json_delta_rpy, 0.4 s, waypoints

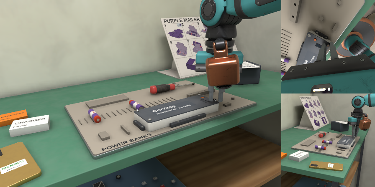R 402 -23 901, 1 0 -100, -76 -65 -1, 13. Camera 25 431 1106, 82 -47 -32, -51 -86 -5

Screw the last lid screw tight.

{"arm": {"position": {"x": 0.3, "y": 0.5, "z": -0.2}, "rotation": {"roll": -0.1, "pitch": 0.2, "yaw": 35.2}, "grip": 0.01}}
